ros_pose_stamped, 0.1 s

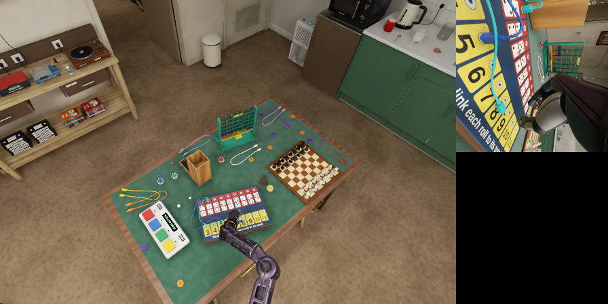R 455 -616 108, -35 -60 -72, 86 -51 0, 12, tips 13 22 104, 13 57 105, 5 37 62, -8 34 55, -18 33 50. Base. Camera 147 -167 1472, 39 -44 -81, -74 -67 0
pose: {position: {x: 0.4547, y: -0.6158, z: 0.1082}, orientation: {x: 0.806, y: 0.459, z: -0.324, w: 0.187}}
gripper: {position: 0.0119}
thumb: {thumb_x: 0.0131, thumb_y: 0.0221, thumb_z: 0.1044}
index: {index_x: 0.0130, index_y: 0.0566, index_z: 0.1050}
middle: {middle_x: 0.0048, middle_y: 0.0365, middle_z: 0.0619}
ring: {ring_x: -0.0081, ring_y: 0.0337, ring_z: 0.0554}
little: {little_x: -0.0181, little_y: 0.0326, little_z: 0.0501}
base: {forward: 0.0000, left: 0.0000, turn_left: 0.000}

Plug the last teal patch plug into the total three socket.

pose: {position: {x: 0.4530, y: -0.6191, z: 0.0964}, orientation: {x: 0.804, y: 0.462, z: -0.323, w: 0.187}}
gripper: {position: 0.0114}
thumb: {thumb_x: 0.0126, thumb_y: 0.0213, thumb_z: 0.1044}
index: {index_x: 0.0129, index_y: 0.0563, index_z: 0.1049}
middle: {middle_x: 0.0047, middle_y: 0.0367, middle_z: 0.0620}
ring: {ring_x: -0.0082, ring_y: 0.0338, ring_z: 0.0559}
little: {little_x: -0.0180, little_y: 0.0326, little_z: 0.0501}
base: {forward: -0.0001, left: 0.0001, turn_left: 0.000}
